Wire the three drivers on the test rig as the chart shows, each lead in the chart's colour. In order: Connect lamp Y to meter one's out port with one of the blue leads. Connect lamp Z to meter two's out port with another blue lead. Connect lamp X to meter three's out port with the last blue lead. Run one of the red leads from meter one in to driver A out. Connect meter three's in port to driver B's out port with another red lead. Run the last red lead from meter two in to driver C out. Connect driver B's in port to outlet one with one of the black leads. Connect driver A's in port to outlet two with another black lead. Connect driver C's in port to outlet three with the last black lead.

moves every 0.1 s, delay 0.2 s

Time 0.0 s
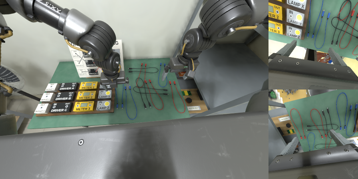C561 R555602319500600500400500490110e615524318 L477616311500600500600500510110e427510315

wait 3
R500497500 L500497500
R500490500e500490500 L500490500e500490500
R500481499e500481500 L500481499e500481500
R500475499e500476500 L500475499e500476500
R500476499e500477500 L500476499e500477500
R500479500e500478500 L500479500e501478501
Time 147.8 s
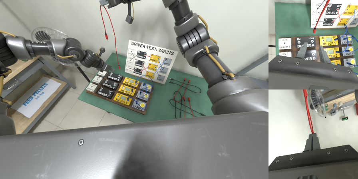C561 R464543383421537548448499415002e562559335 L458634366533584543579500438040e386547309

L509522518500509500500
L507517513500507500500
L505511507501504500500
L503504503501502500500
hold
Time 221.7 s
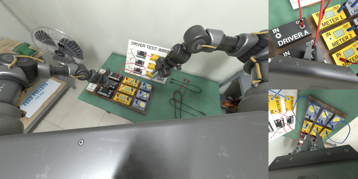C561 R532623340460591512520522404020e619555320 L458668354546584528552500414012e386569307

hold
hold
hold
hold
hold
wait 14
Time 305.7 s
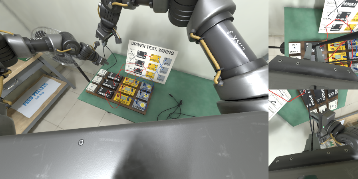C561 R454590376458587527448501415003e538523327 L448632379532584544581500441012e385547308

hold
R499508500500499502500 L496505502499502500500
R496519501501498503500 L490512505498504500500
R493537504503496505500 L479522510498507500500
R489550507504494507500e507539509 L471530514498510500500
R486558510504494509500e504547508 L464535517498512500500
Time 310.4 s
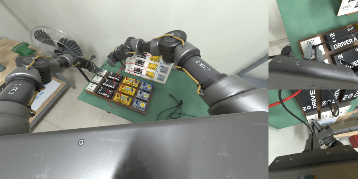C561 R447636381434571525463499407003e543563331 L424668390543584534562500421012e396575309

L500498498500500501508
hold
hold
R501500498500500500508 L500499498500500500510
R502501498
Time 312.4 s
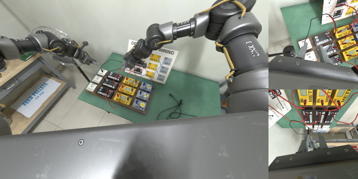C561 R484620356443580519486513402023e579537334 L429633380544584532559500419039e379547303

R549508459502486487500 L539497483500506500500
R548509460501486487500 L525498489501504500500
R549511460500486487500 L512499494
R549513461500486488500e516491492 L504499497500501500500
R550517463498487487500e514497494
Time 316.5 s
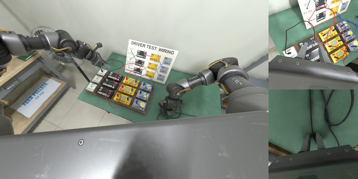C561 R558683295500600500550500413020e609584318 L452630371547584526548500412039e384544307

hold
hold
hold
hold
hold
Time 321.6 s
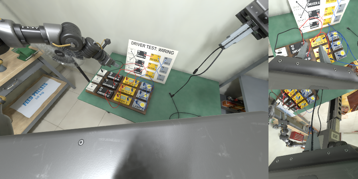C561 R579552318432567469565535432003e647515277 L470618362543583534562500421039e390536310

hold
hold
hold
hold
hold
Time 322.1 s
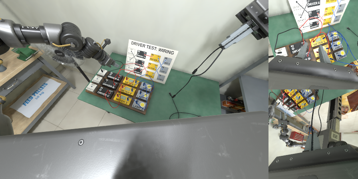C561 R579552318432567469565535432003e647515277 L470618362543583534562500421039e390536310

hold
hold
hold
hold
hold
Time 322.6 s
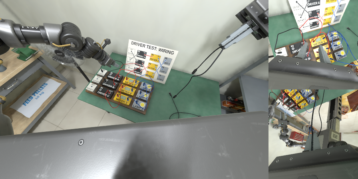C561 R579552318432567469565535432003e647515277 L470618362543583534562500421039e390536310

hold
hold
hold
hold
hold
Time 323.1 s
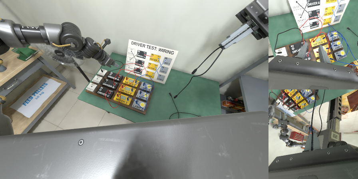C561 R579552318432567469565535432003e647515277 L470618362543583534562500421039e390536310

hold
hold
hold
hold
hold
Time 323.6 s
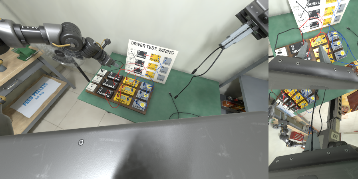C561 R579552318432567469565535432003e647515277 L470618362543583534562500421039e390536310

hold
hold
hold
hold
hold
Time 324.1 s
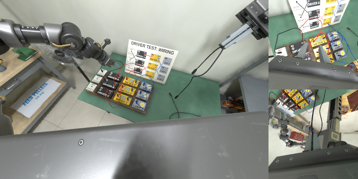C561 R579552318432567469565535432003e647515277 L470618362543583534562500421039e390536310

hold
hold
hold
R500497499502499501500
R498495500503498502500
R495491502505497502500
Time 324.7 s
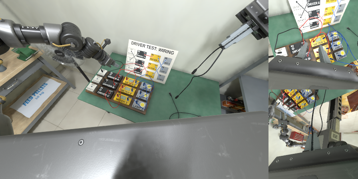C561 R579552318432567469565535432003e647515277 L470618362543583534562500421039e390536310

R492488504506496502500
R488483507509494502500
R483481509511492502500
R478480513513490501500
R473481516514489500500
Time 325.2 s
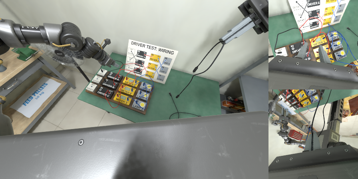C561 R576547320432567471568543440003e645513278 L470618362543583534562500421039e390536310

R467480520516487498500
R462480523518486497500
R457481526520485496500
R452484529521485495500e455466519
R448487531521486493500e448465519
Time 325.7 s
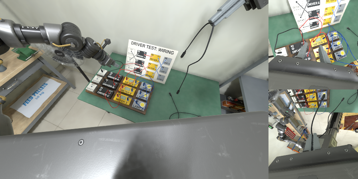C561 R561537329439575476578554469003e633500286 L470618362543583534562500421039e389536310

R446491533521487492500e442468519
R443495535521487491500e437472519
R442498536521488491500
R441499538523488491500
R441500539523489491500
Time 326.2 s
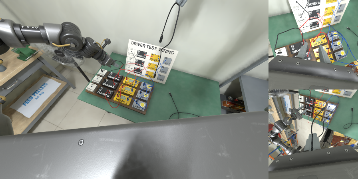C561 R538532343452587489587549505003e606483296 L470618362543583534562500421039e390536310

R444500537523490492500
R446499534522491493500
R453498531520492494500
R458498528518493494500
R465498523516494495500
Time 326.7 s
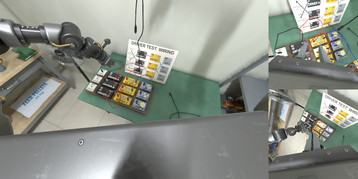C561 R508532362466593514589526538003e573477301 L470618361543583534562500421039e390536310

R470499520514495496500
R477499516511496498500
R482499513509497499500
R489498509506499499500
R494498505504499499500
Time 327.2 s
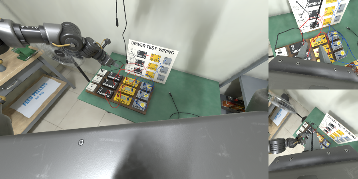C561 R487531375472589537584505554003e553478302 L470618361543583534562500421039e390536310

R498499501
hold
hold
hold
hold
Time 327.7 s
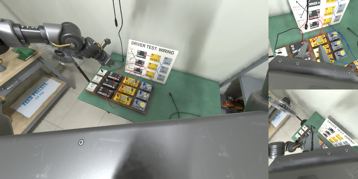C561 R483531378472587542583500555003e549479302 L470618361543583534562500421039e390536310

hold
R501499499
hold
hold
R501499498
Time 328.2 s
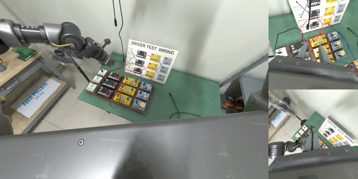C561 R483531378472587542583500555003e549479302 L470618361543583534562500421039e390536310

hold
hold
hold
hold
hold
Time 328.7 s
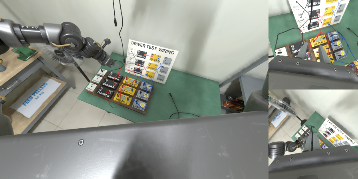C561 R483531378472587542583500555003e549479302 L470618361543583534562500421039e390536310

hold
hold
hold
hold
hold
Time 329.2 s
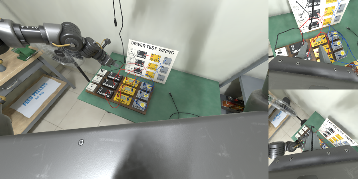C561 R484531378472587542583500555003e549479302 L470618361543583534562500421039e390536310

hold
hold
hold
hold
hold
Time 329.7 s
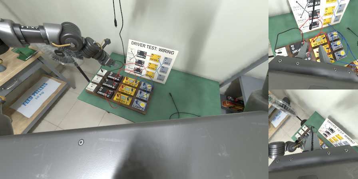C561 R483531378472587542583500555003e549479302 L470618361543583534562500421039e390536310

hold
hold
L501500499
L502502502
L504505506
L508510512
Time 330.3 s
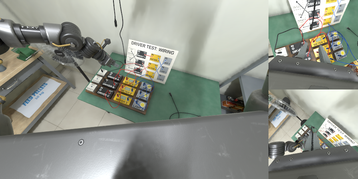C561 R483531378472587542583500555003e549479302 L470618361543583534562500421039e390536310

L511514517500499501500
L513516520
L512516520
L509512515500500500500
R501499498 L505508509
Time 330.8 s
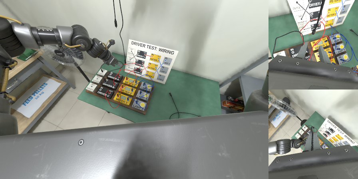C561 R483531378472587542583500555003e549479302 L474623368542584534562500422039e396540314

L502502503
hold
L501499498
hold
hold
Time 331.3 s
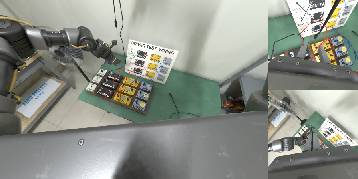C561 R484531378472587542583500555003e549479301 L477627373542584534562500422039e401544316

hold
L500500500
L500500500
L500500500
hold
